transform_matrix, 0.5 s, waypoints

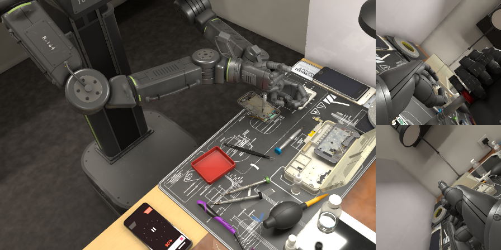R 562 186 165, 40 92 -2, 92 -40 0, 0, tips 46 84 65, 19 39 48, 4 38 45, -11 35 39, -24 36 53. L 601 139 86, 58 -81 0, -81 -58 0, 12, tips 15 -22 90, 14 -56 92, 6 -36 62, -8 -33 55, -18 -33 50. Base. Camera 937 -415 763, -53 39 -75, 69 72 -11
right matrix: 0.010 0.916 0.400 0.562 0.020 -0.401 0.916 0.186 1.000 -0.001 -0.022 0.165; gripper: 0.000; thumb: 0.046 0.084 0.065; index: 0.019 0.039 0.048; middle: 0.004 0.038 0.045; ring: -0.011 0.035 0.039; little: -0.024 0.036 0.053
left matrix: -0.002 -0.814 0.580 0.601 -0.004 -0.580 -0.814 0.139 1.000 -0.004 -0.002 0.086; gripper: 0.012; thumb: 0.015 -0.022 0.090; index: 0.014 -0.056 0.092; middle: 0.006 -0.036 0.062; ring: -0.008 -0.033 0.055; little: -0.018 -0.033 0.050
base: 0.000 0.000 0.000

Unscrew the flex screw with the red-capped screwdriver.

right matrix: -0.051 0.915 0.401 0.556 0.024 -0.400 0.916 0.182 0.998 0.057 -0.001 0.166; index: 0.019 0.041 0.047; middle: 0.004 0.040 0.045; ring: -0.011 0.037 0.038; little: -0.024 0.037 0.053
left matrix: -0.001 -0.813 0.582 0.595 -0.005 -0.582 -0.813 0.134 1.000 -0.003 -0.003 0.086; thumb: 0.014 -0.022 0.090; index: 0.014 -0.057 0.092
